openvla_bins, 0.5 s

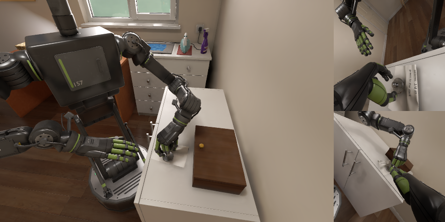R -212 177 562, 12 75 66, 97 -22 8, 29, tips 55 104 74, 26 143 97, 5 153 102, -18 145 98, -40 123 86. L 6 167 628, 11 88 46, 92 -26 30, 37, tips 15 -21 124, 23 -73 125, 6 -73 125, -10 -40 64, -22 -39 59. Camera 581, -1 -76 -65

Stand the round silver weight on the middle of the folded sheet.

128 128 128 128 128 128 77 128 128 128 128 128 128 128 128 128 128 128 128 128 128 128 132 74 126 92 138 117 99 128 128 128 128 128 128 128 128 128 128 128 129 128 128 128
